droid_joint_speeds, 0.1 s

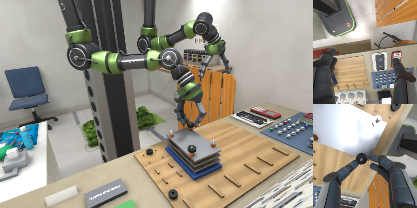R joints -33 0 92 -16 -55 -154, 471 6 109, 0 0 -100, -98 -21 0, 25, tips 0 -23 146, 12 20 147, -12 19 146. L joints 8 -17 127 -33 -86 -129, 371 321 221, 0 0 -100, 44 90 0, 126, tips 0 75 145, 12 -74 147, -12 -74 147. Torso joints 840. Base. Camera 856 -474 429, -71 60 -37, 66 75 -7

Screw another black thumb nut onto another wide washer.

[0.14, 0.01, -0.02, 0.10, 0.04, -0.16, 0.81, 0.000, 0.000, 0.000, 0.000, 0.000, 0.000, 0.000, 0.000, 0.000, 0.01, -0.01, 0.01, 0.00, 0.00, 0.00, 0.00, 0.000, 0.000, 0.000, 0.000, 0.000, 0.000, 0.000, 0.000, 0.000, 0.000, 0.000, 0.000, 0.00]
